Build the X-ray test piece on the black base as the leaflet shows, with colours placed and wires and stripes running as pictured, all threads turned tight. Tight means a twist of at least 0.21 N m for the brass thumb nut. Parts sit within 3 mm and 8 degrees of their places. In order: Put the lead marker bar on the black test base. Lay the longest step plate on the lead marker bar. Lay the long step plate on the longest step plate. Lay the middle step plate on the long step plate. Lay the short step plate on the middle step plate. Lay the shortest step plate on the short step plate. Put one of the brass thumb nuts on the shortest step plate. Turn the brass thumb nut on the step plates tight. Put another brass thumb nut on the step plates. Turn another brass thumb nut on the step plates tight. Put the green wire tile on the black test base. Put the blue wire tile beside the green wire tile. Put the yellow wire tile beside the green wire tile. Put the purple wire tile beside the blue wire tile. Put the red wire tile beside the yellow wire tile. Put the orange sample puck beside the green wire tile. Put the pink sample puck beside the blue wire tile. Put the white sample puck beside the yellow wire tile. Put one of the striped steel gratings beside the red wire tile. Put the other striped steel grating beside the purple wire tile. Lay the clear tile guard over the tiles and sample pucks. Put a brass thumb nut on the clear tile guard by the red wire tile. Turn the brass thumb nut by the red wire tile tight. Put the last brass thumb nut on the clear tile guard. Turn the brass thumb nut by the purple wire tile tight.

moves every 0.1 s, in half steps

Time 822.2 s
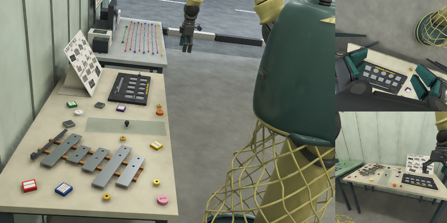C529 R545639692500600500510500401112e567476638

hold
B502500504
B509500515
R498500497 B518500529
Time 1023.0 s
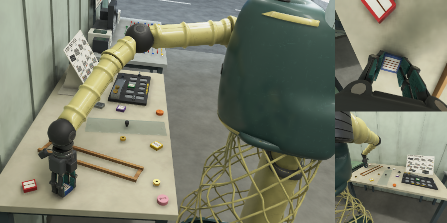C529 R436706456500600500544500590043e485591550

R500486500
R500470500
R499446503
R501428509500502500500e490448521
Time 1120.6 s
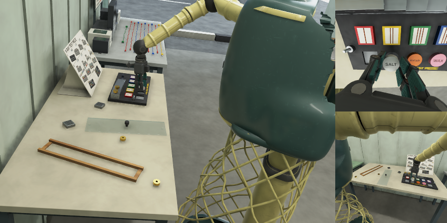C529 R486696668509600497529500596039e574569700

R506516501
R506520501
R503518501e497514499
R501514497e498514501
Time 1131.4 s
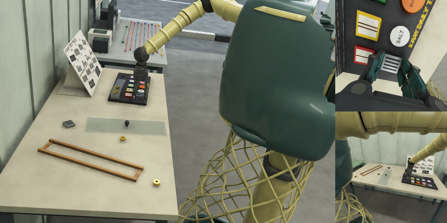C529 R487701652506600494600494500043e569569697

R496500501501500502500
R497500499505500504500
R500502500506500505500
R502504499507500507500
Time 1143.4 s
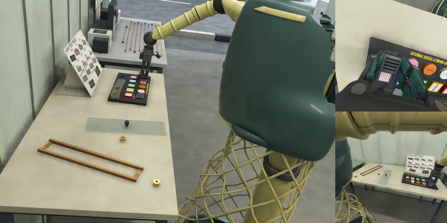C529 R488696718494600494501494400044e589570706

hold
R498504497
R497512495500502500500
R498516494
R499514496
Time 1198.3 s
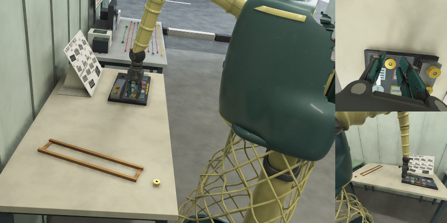C529 R478697640500600500402500520039e513526621

R502500499
R503502498
R503504498500506500476
R502502499500518500500
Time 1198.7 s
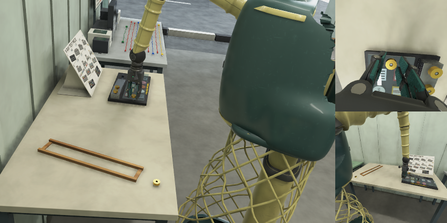C529 R479698640500600500403500523027e513526621

R500500500500532500500
R500500500500542500500
R500500500500548500500
R500500500500550500500
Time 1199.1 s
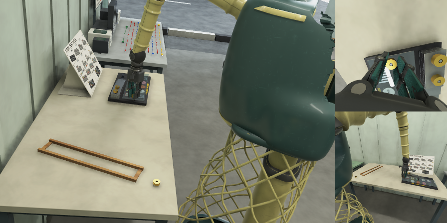C529 R479698640500600500413500549024e512527618

R502500499500550500500
R502498499500548500500
R502498499500548500500
R502498499500550500500
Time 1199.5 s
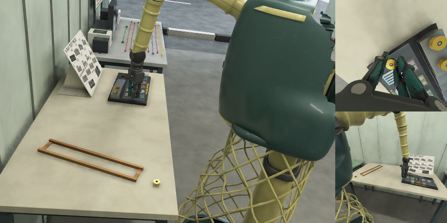C529 R479698640500600500440500580024e511527613

R502498499500550500500
R500498500500550500500
R500498500500546500500
R500500500500490500500
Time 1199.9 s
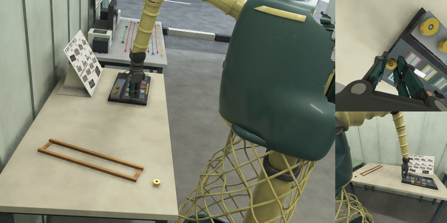C529 R479698640500600500465500594024e509528608

hold
hold
hold
hold
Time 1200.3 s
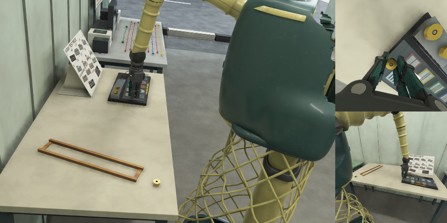C529 R479698640500600500455500590023e509528610

R500498500500500500510
R500498500500500500509
hold
R502500499
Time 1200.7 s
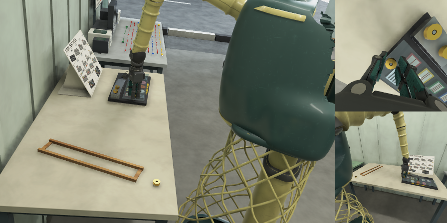C529 R479698640500600500455500590032e509528610

hold
hold
R500498500
R499486498
R499472498
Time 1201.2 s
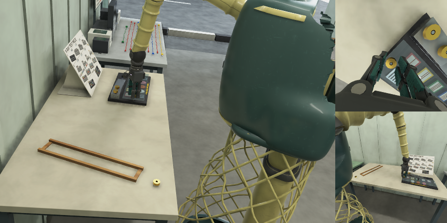C529 R479696640500600500455500590032e510527610

R500458500
R500448500
R502454499
R500466500
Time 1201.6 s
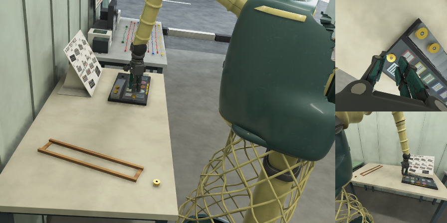C529 R479686640499600500455500590032e513519607

R500482500
hold
hold
hold
R499500498
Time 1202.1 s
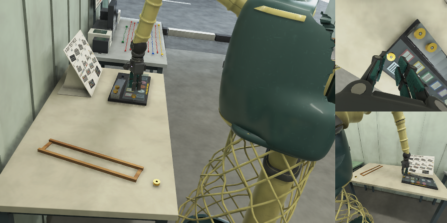C529 R479685640500600500455500590032e513517606

hold
hold
R499502498
hold
hold
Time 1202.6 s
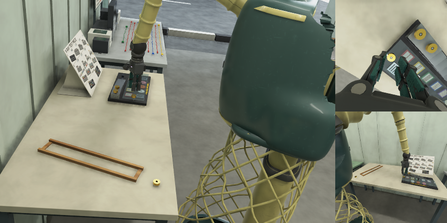C529 R479685640500600500455500590032e513518605

hold
B496500503
B485500510
B475500519
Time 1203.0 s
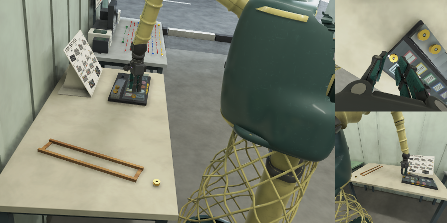C529 R481686637500600500454500589032e515518604

B474499522
B483500516
hold
hold
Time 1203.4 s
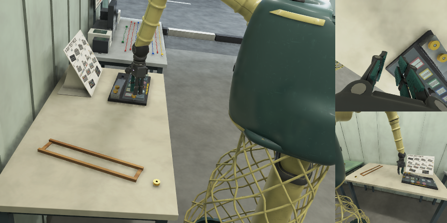C529 R482685628500600500451499587032e518517595

hold
hold
hold
hold
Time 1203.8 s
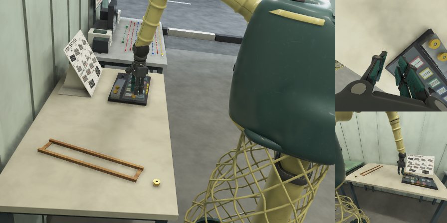C529 R483685628499600500451499587032e518517596

hold
hold
hold
hold
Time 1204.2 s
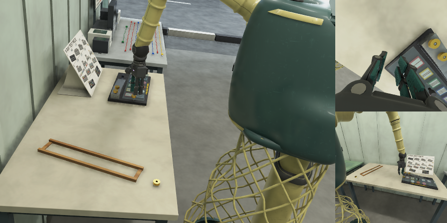C529 R483685629500600500451500587032e518518596

B496500495
B488500485
B484500479
B488500485
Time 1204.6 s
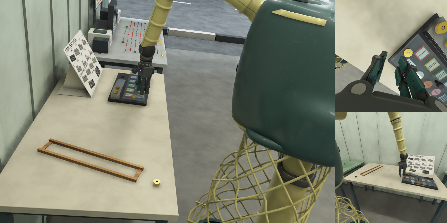C529 R493685633500600500455500589032e525518598

hold
hold
hold
hold
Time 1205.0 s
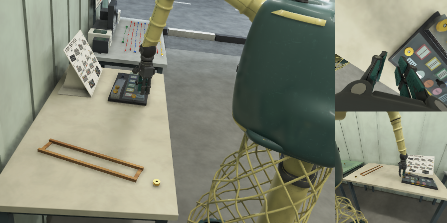C529 R492686633500600500455500589032e527518599

hold
hold
hold
hold
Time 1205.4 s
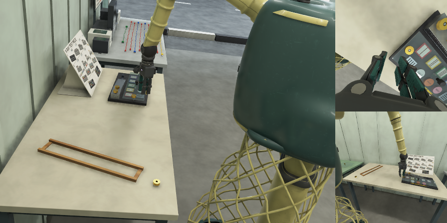C529 R493685633500600500456500590032e527517599

hold
R503498498
R503498486500494500500
R502500472500486500500
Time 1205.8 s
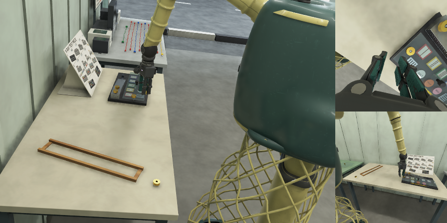C529 R493685632500600500454500589032e527517599

R507502449500472500500
R514502425500460500500
R516500407500452500500
R516502397500448500503
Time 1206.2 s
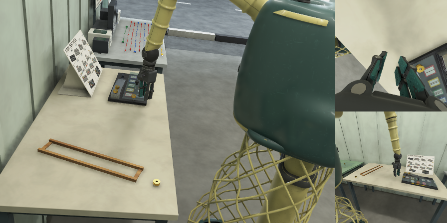C529 R496686615499600500428499569032e528514594

R516504392500444500500
R514504401500448500500
R509500438499468498500e501494484
Re504496517
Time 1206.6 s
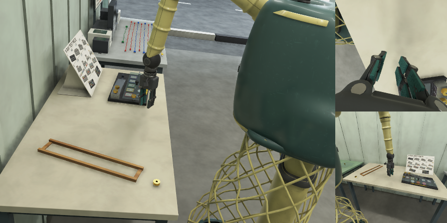C529 R499686598500600501410500545035e528513586

R500500500e504498531
Re504502534
R500500500500500500500e504500531
Re504500527
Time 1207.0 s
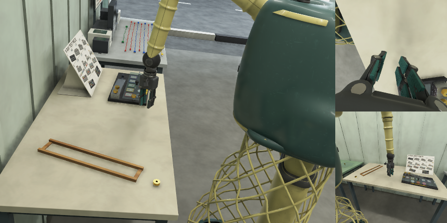C529 R499686598500600500410500545035e529512592

hold
Re505500525
hold
Re506500530
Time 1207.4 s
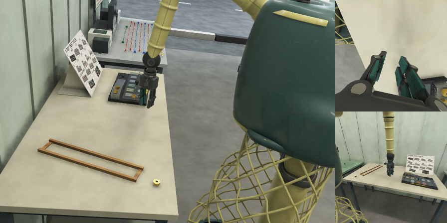C529 R499686598500600500411500545035e529512596

Re505502533
Re507502534
hold
Re505504528
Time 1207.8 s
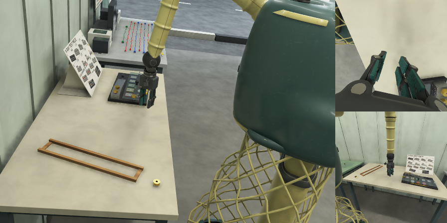C529 R499686598500600500410500545035e530513602

R505500475500488500500
R512502433500464500500e492500471
R516504399500448500500e487500439
R515502391500444500500e487498421
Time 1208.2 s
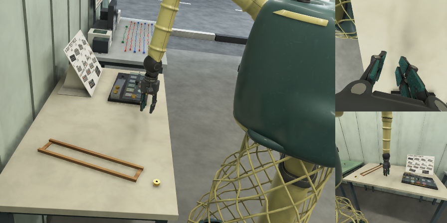C529 R501687583500600500402500518035e529513597

R517502391500444500503e488498416
R517502394500444500503e491500419
R513502420500456500503e493502447
R507502461e497504492
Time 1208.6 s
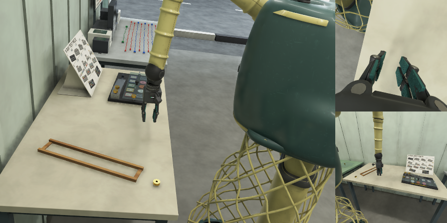C529 R504687564500600501402500483039e527513580

R502500492497496499500e499506527
Re501506543
Re500508546
Re500510546
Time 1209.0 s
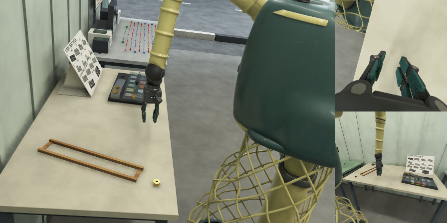C529 R504687564500600500402500482039e527514587

R501500497e501512548
Re501516555
Re502518559
R501500502e504522565
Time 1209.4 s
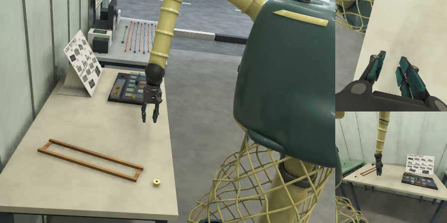C529 R504687564500600500402500483039e527517598

R505502472500486500500e498526543
R511502427500462500500e488526501
R516504399500448500500e480522460
R517504391501444502500e478518440
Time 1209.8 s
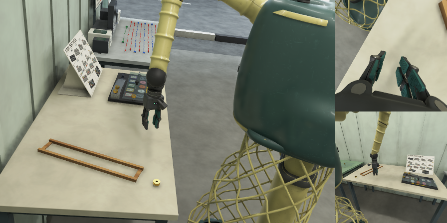C529 R507688548500600500411500455039e525522600

R517502391500444500500e478532461
R519504393500444500503e478550489
R516504397500444500500e476572507
R516504397500444500500e476574507
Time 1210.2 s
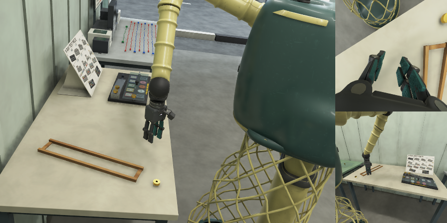C529 R510688528500600501433500426042e520532596

R517504394500444500500e475584503
R517504391500444500500e476584490
R517504394498444501500e478592489
R518504395497444499500e480590475
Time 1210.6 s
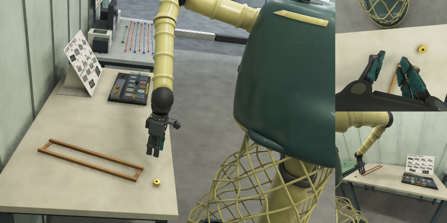C529 R515689502500600500475500403042e515551594

R516504397500446500503e482598471
R518504398500448500500e486614476
R515508412498454501500e492610481
R511514434498464501500e498590479
